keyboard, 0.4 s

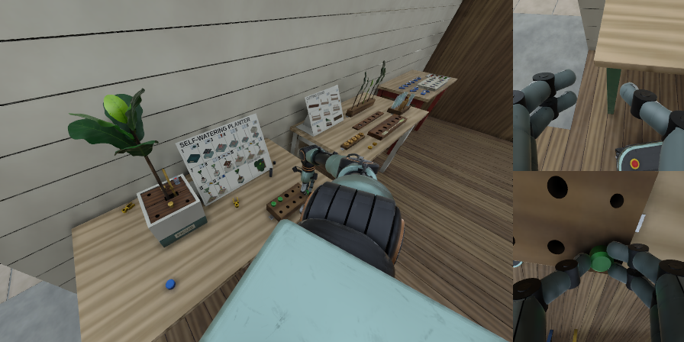R 261 737 625, 11 99 -8, 59 0 81, 14, tips 0 -15 145, 12 16 146, -12 16 147. L -349 646 -138, -60 63 49, 69 11 71, 42, tips 0 30 146, 12 -29 147, -12 -29 146. Base. Head -56 43. Camera 1601, 0 69 73, 100 0 0

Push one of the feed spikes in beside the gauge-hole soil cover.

R> r23 x14
